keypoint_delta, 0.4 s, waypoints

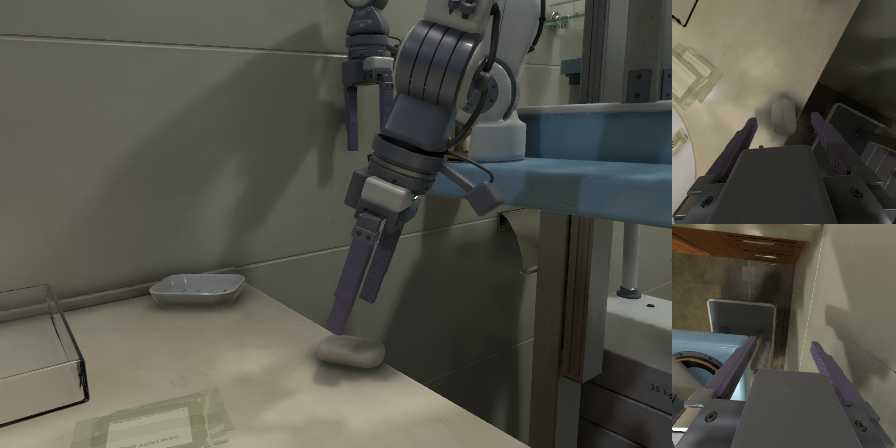R 54 43 880, 0 100 0, -56 0 83, 80. L 14 186 501, -31 94 14, 40 0 92, 80. Camera 248, -1 20 98, 100 3 0

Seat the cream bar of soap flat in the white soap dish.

R500500500 L500501500497500496501500504
